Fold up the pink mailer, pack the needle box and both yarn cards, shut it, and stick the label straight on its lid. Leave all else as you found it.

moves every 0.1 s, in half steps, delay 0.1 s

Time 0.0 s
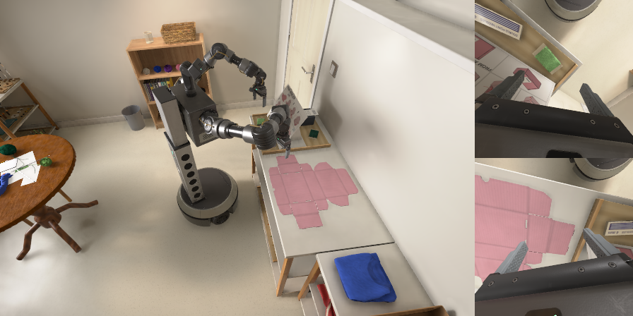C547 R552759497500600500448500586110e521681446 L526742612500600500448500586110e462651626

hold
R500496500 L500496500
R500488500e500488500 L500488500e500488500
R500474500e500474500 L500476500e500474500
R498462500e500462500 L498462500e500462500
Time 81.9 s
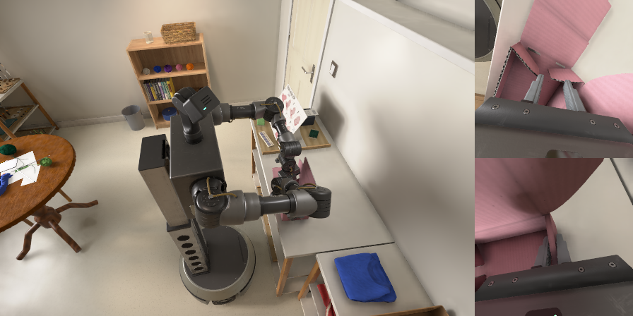C547 R570778398561579506507502400012e562686359 L562771446521597508591477535040e535677493

hold
R500504500498500500512e499496512 L497510492497502512525
R498502498e498490518 L494508479492504521540
R498498498e496486522 L492508475492508523540
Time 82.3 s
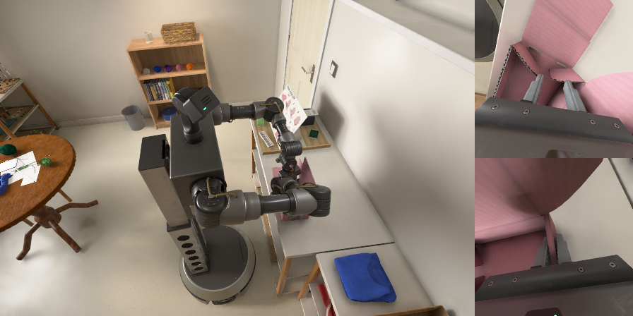C547 R570779398561579504507500400020e562685360 L562771445517598507592482535042e535677493

R500494500500502500479e500482518 L492508479494510518540
R502494500 L495508487497510512540
L497506494497508508532
L500486500
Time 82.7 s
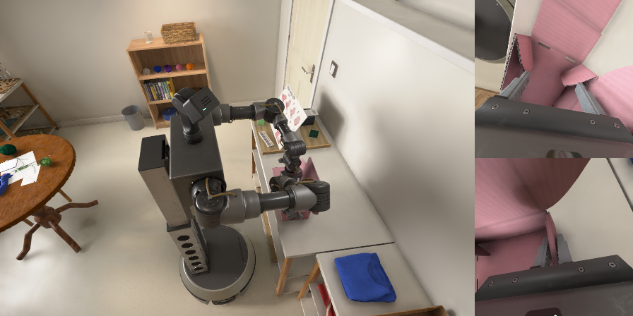C547 R569778398561579504506501400012e562682364 L560771440508600502595492529097e536677490

L502466504
L497450508e501450510
R498500500498500500500 L491454513e499440512
L493470509500500502500
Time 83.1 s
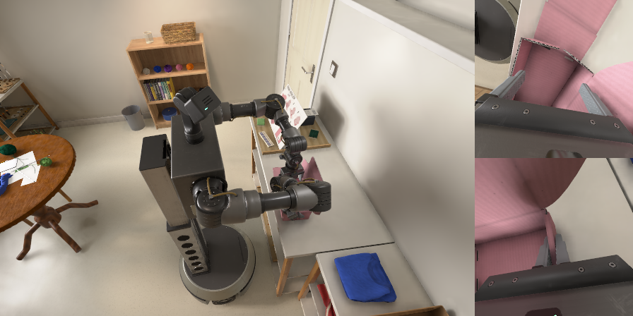C547 R570778398561579504506501400009e562682363 L560763442506600502596494528107e536672492

hold
L500500500
hold
hold
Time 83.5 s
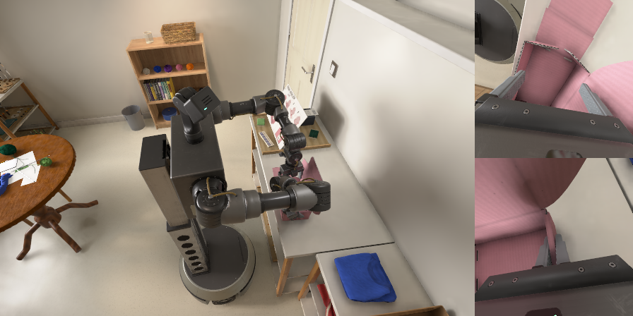C547 R570778398561579504506501400009e562682363 L559761442505600502596495528107e536666492

hold
hold
R498500498 L498498500
hold
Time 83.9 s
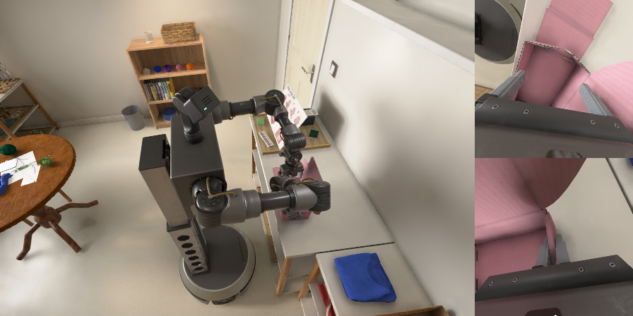C547 R570778398561579504506501400009e562682363 L559761442505600502596495528107e536666492

hold
hold
R505500494498498500500 L496500516500502502460
R509500487500496500500 L495502532500506502460
R514500475500492500500 L494508538500508504460
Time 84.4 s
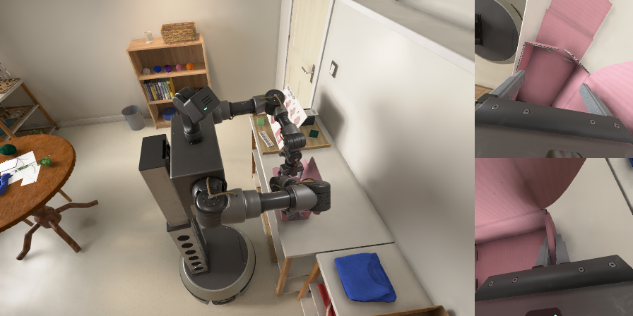C547 R570778397561579504506500400009e562682363 L559761443505600502596495528107e536666493

R519500470500490500500 L493516533498508504460
R522500464500490500500e510496419 L493526527498508504460
R522500464500490500500e505506404 L494532520500508504472
R517500473500492500500e500512418 L497536510500508504500
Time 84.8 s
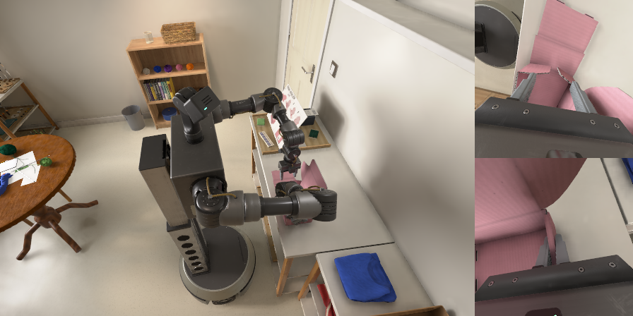C547 R574778391561579508513500401009e564681351 L557764450502600500597498522067e534668500

R512498483500494500500e498510440 L498538502500508504500
R507498491e497504468 L501540492500506502500
Re501498488 L504534478
L507520452
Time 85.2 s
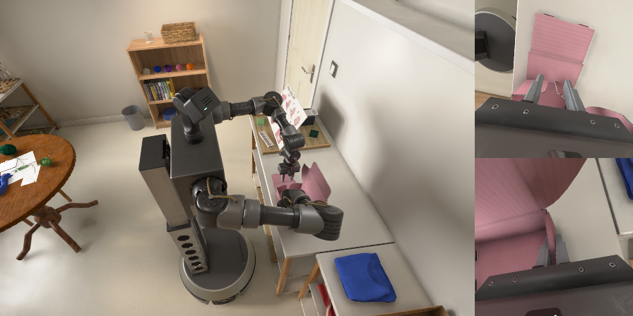C547 R576778387560579510517500401009e564682338 L557772451500600500599500517040e534673499

L511506429500500498530
L514500421
L511500425500500500540
L510500437500500500540e508500436
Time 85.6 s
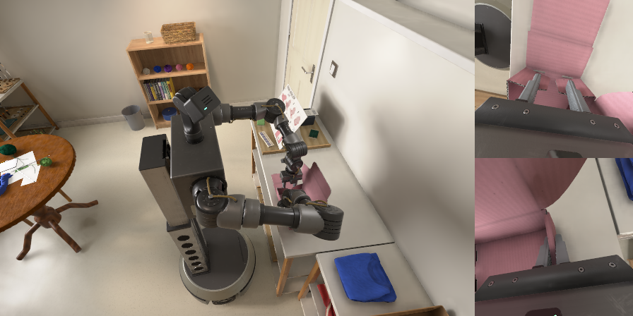C547 R577778387560579510517500401009e564682338 L559774439500600500599500517058e537677487

L509498449498500500534
L505498470
L501498490500500500495
L500496500
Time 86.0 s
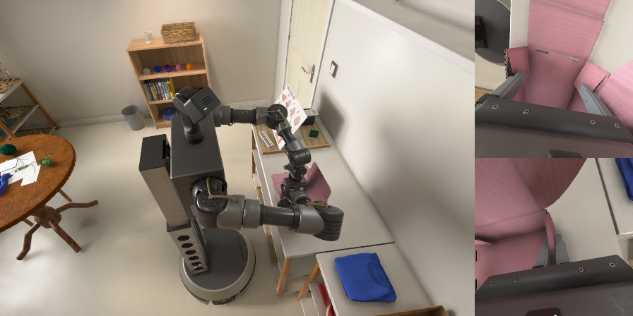C547 R576778387560579510517500402009e564682338 L561774428500600500599500517106e538677477

L500484504
L499454512
L496424522
L486422543
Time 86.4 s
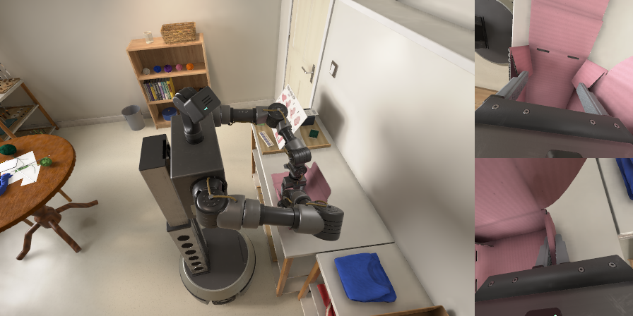C547 R577778387560579511517500401009e564682338 L561770429500600500599500517096e538674478

L476438566498504498460e488440579
L476470586491530489460e475454612
L481496595484558478460
L483514595480574474460
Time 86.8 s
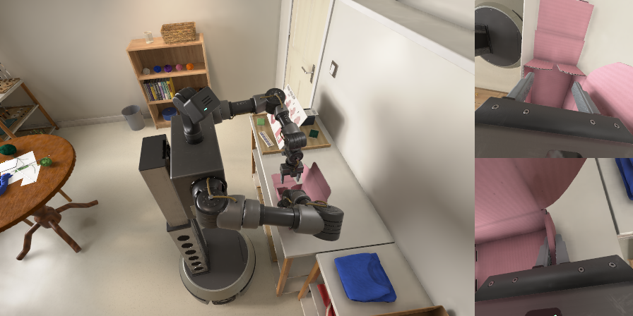C547 R576778387560579510517500401009e564682338 L558758441504600498600496508068e535663494

L485518593479578472460
L487526593479580470460
Re498500500 L493530590479580470472e400536635
L502540583479580470500e410538602
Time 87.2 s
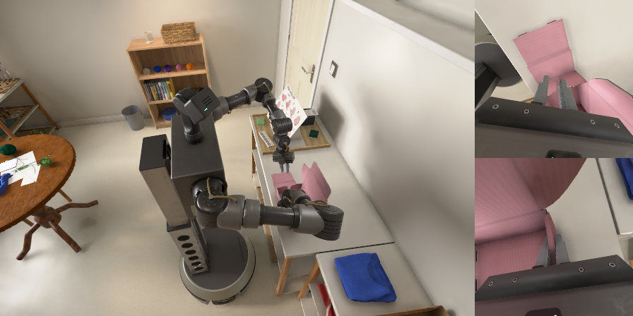C547 R577778387560579510517500401009e564682338 L554761461517596477587475458013e520667527

L513550578479580470500
L519560574477582470500
R500502500 L523566569479578470500
L521576554484558476500
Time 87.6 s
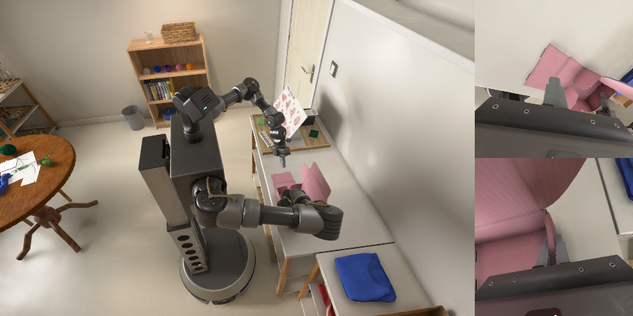C547 R576777387561579510517500401009e563682338 L556771477516587453544451425000e505675543

R500500500 L516580538491536485500
L508552519495516493500
L503520506
L500502500500500498500
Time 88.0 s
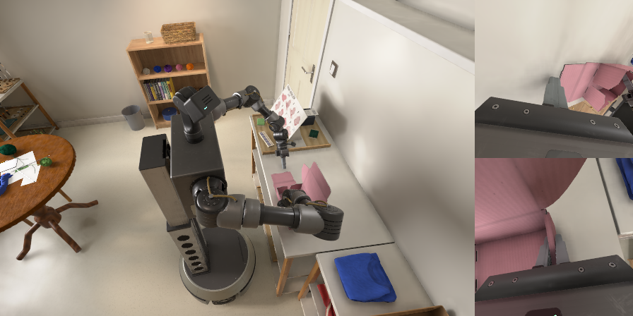C547 R577778387560579510517500401009e563682338 L560785486509581442514441420000e506685540

hold
hold
R498502498510500503500e495512451 L501498494
R501500494518500504500e489518408 L502498484498498500500
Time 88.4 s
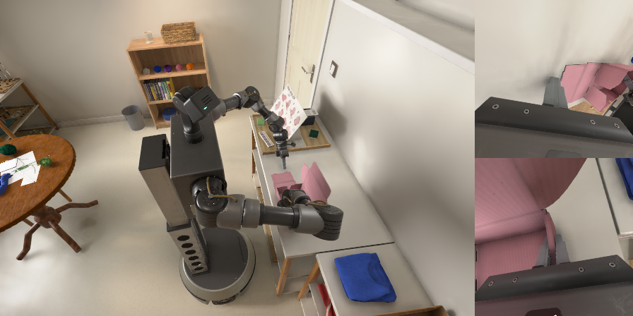C547 R576778387560579510517500401009e564682338 L560786486510581442513441420000e506686540

R501498492516500502500 L505498466494498499500
L508496455490500499500e511510487
R498500502498498500500 L507488467484500496500
R499500506490500499500 L503480488476500496500
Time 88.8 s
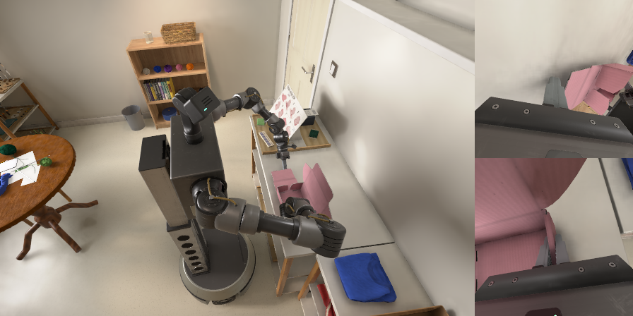C547 R577778386559579517517509402009e562685326 L561785479511578439514438423000e507687538

R497500508488500499500 L499472494472500495500
R497500506488500499500 L499470490474500495500
R500500502 L504464478472500495500
L507460467470498495500
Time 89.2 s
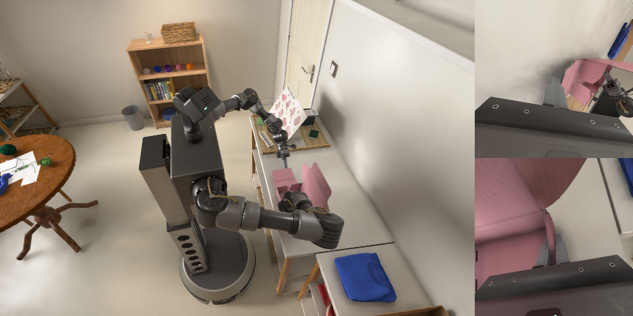C547 R576778387560579511517501401009e563685333 L561780477513566426512425435000e504690541

L508454455479494492500
L510448443489490491500
L513444431497484488500
L513448425501478486524
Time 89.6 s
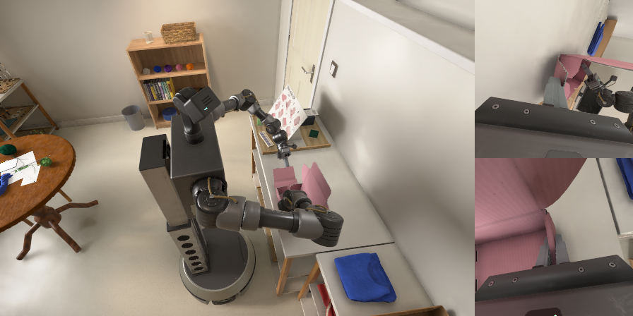C547 R576778387560579511517500401009e563685334 L563771468519554418510416447000e500692543

L511466427502474484500
R500500500500500500500 L511484433502472482540e499520494
L508502442504474482540
L509510449508476485533
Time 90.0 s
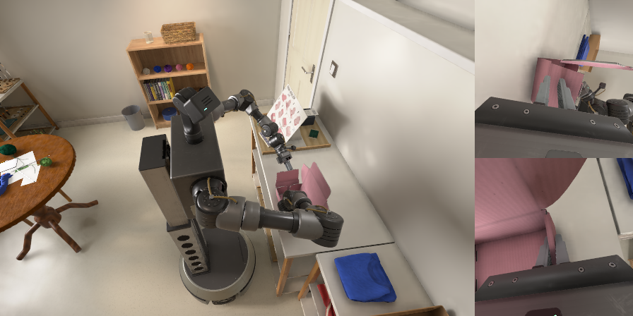C547 R576778387560579511518500402009e563685334 L565764454539552424510416447023e499694544

R500500498 L507508450517478488500
L509498453529480491500
L506498454545484494500
L506508458561486496500
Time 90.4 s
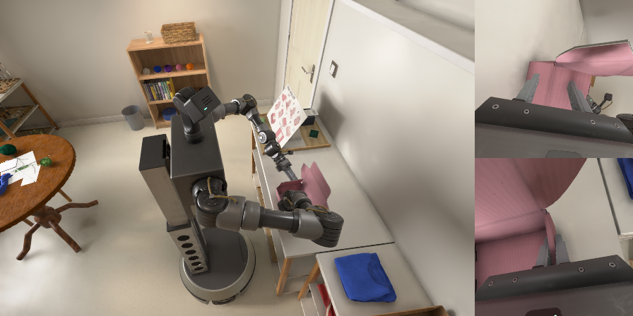C547 R576778387560579511518500402009e563685334 L567765444555556438511421439056e503698538

L505522466567490496500
L504534476566492498500e603464369
L501534486562496500500e590468356
L503526494560498500500
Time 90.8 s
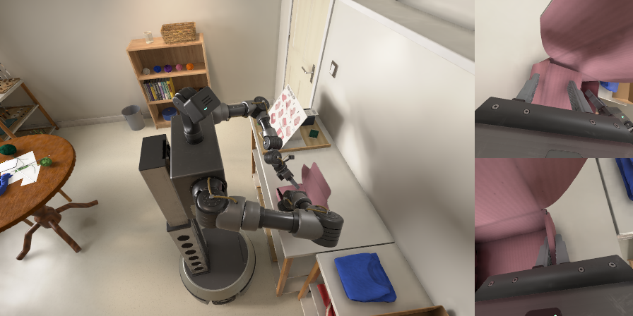C547 R576778387560579511518500402009e563685334 L568768437560574471516453413056e522692519

L502526500554498501500
L502530502548498503494
L501538508538498506500
L499540512527498507492
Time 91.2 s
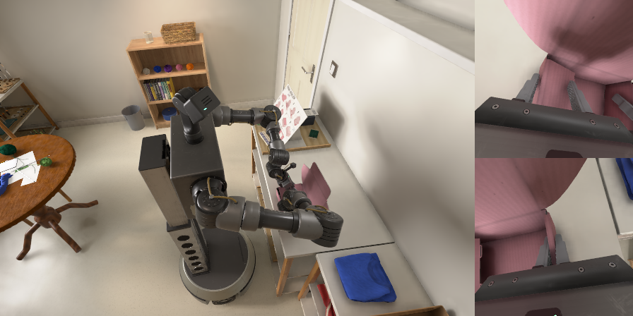C547 R576778387561579511517500402009e563686334 L568773436561579500516488402054e533690492

L496532518
L496518522506498503484
L497504526502498498500
L496496522502500496490
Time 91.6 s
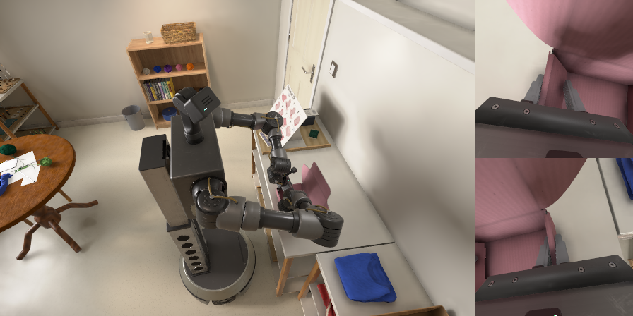C547 R577778387560579511518500402009e563685334 L568779438559580510517500402033e534693486

L498494516502500498469
hold
hold
hold
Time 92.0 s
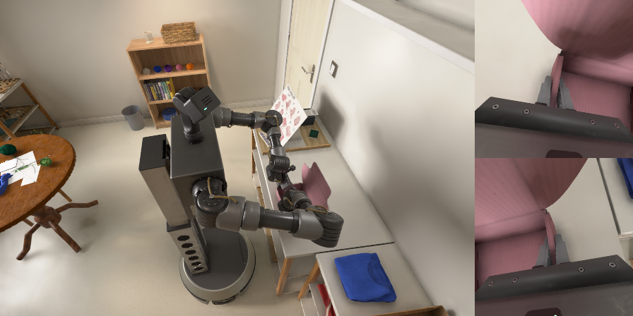C547 R576778387560579511517501402009e563685334 L567778441560579511517500402009e533693488

hold
R502494498500504500500 L510494497500504500500
R509490493500508500500 L523490494500508500500
R515492489500514500500 L541492492500514500500
